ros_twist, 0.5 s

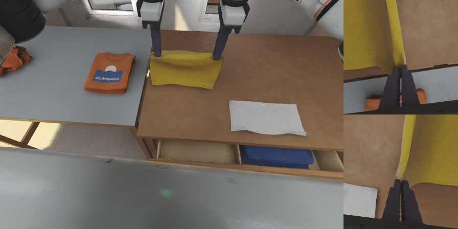R 597 -111 318, -1 0 -100, 100 2 -1, 4. L 594 103 319, -1 0 -100, -100 -2 1, 5. Base. Head 6 60. Camera 136 7 670, 50 5 -87, 10 -100 0

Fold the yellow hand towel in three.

right_twist: {linear: {x: 0.000, y: 0.000, z: 0.000}, angular: {x: 0.00, y: 0.00, z: 0.00}}
right_gripper: {position: 0.000}
left_twist: {linear: {x: 0.000, y: 0.000, z: 0.000}, angular: {x: 0.00, y: 0.00, z: 0.00}}
left_gripper: {position: 0.007}
cmd_vel: {linear: {x: 0.000, y: 0.000}, angular: {z: 0.000}}
head: {pan: 0.00, tilt: 0.00}
